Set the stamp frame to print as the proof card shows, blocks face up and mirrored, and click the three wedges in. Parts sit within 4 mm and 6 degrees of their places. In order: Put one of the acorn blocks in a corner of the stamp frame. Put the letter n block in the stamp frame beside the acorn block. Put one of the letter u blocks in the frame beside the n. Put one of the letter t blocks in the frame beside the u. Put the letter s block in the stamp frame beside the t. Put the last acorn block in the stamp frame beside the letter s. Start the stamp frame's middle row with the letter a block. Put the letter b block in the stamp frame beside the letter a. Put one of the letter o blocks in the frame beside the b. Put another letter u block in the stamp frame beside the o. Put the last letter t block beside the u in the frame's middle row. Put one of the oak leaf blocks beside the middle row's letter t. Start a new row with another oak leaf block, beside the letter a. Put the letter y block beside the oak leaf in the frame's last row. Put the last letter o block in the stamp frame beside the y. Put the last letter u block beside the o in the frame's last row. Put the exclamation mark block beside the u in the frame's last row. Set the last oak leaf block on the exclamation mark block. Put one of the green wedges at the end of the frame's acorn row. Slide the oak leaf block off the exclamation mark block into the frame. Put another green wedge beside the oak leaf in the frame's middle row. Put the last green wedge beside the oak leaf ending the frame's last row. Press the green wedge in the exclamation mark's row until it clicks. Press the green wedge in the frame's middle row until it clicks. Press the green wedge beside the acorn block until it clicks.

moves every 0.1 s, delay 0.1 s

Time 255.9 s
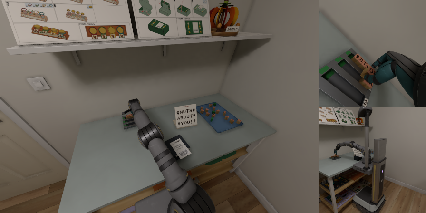C538 R444651416497600507465492593011t513523604i513554606m506537553e490593319

R503516500499496499500
R503522500
R502521500
R502517500t500509497i502490497
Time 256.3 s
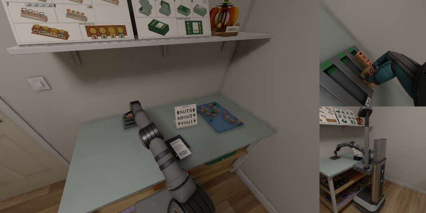C538 R445656416498600506462494592011t513523604i513554606m506537553e491594320

R502513501
R502510501
R502508501
R502505500
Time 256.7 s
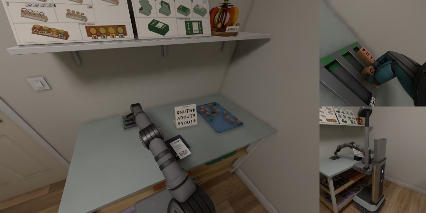C538 R445661416498600506462494592011t513523604i513555606m506537553e491596321

hold
hold
hold
Rt500504499i500494499
Rt500499500i500499500
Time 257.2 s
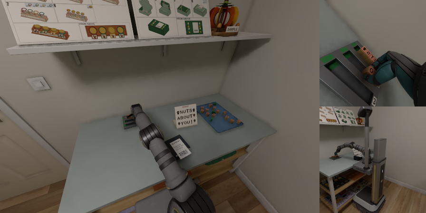C538 R446662416498600506462493592011t514523604i514555606m506537553e491597321

Ri500501500
Rt500498500i501501500
Rt500498500i501502500
Rt500498500
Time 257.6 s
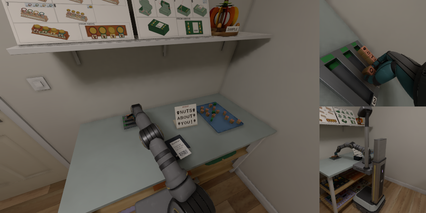C538 R446662416498600506462494592013t514522604i513557606m506537553e491597321

Rt500499500
Ri500502499m500500501
R500493500i499502499m500499505
R500483500t499499501m500500505
